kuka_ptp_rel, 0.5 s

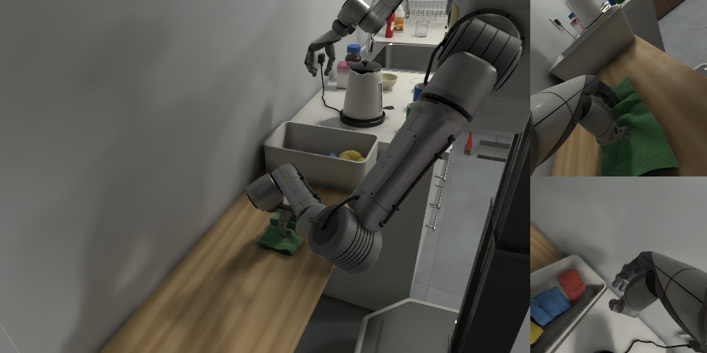R joints 92 96 -124 133 30 -33 80, 530 -370 333, 0 1 -100, 98 17 0, 25, tips 15 30 134, 25 71 135, 7 71 135, -11 71 131. L joints 25 40 -54 101 70 -53 -47, 485 125 20, 0 -3 -100, 0 100 -3, 44, tips 14 -23 133, 24 -82 135, 7 -84 135, -11 -85 131. Torso joints 918. Camera 139 1014 818, 35 -77 -54, -92 -38 -6

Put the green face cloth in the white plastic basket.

R: GRIP(24.6)
L: PTP_REL {A1 0.02, A2 0.02, A3 0.14, A4 -0.19, A5 0.73, A6 0.04, A7 -0.47}
L: GRIP(41.1)
L: SET_thumb({thumb_x 1.5, thumb_y -10.2, thumb_z -0.6})
L: SET_index({index_x -0.2, index_y 6.3, index_z -0.6})
L: SET_middle({middle_x -0.1, middle_y 3.0, middle_z 0.2})
L: SET_ring({ring_x 0.0, ring_y 7.2, ring_z 0.0})
